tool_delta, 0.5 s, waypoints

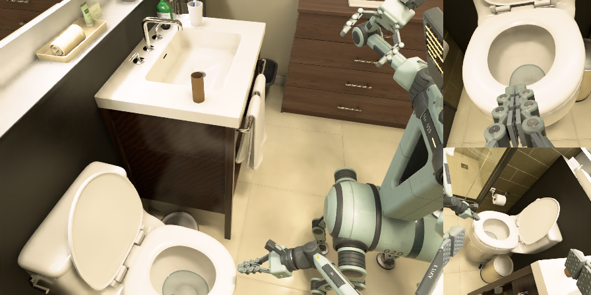R 378 413 754, -68 47 -56, -73 -41 55, 116. L 69 989 383, -80 59 8, 10 0 100, 0. Camera 1598, 0 73 68, 100 0 0

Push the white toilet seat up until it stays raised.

R500500500 L480497497500499500501
